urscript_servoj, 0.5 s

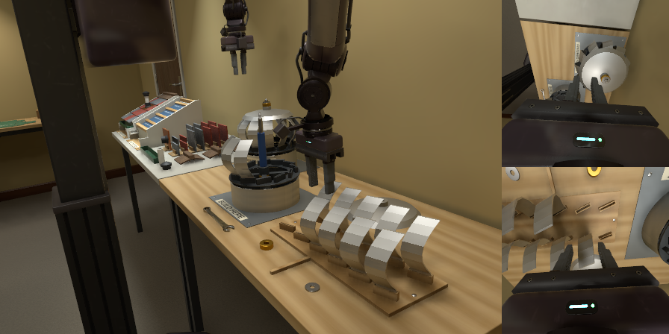R joints 83 59 -122 111 -51 -19 137, 374 -260 891, 6 2 -100, 0 100 2, 48. L joints 130 53 -138 96 -74 21 35, 495 357 1132, 0 0 -100, 100 0 0, 22. Torso joints 867. Base. Camera -114 -897 1183, 42 86 -29, 88 -46 -8
servoj([1.4484, 1.0302, -2.1371, 1.9437, -0.8927, -0.3234, 2.3937]) # right
rq_move(144) # right
servoj([2.2681, 0.9291, -2.4025, 1.6675, -1.2908, 0.3732, 0.6176]) # left
rq_move(205) # left
set_torso([0.867])
set_base([0.000, 0.000, 0.0000])

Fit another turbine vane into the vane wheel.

servoj([1.3312, 0.9290, -2.1788, 1.7917, -0.7369, -0.3343, 2.3387]) # right
rq_move(204) # right
servoj([2.2678, 0.9308, -2.4029, 1.6699, -1.2897, 0.3713, 0.6186]) # left
set_torso([0.868])
set_base([0.000, 0.000, 0.0001])
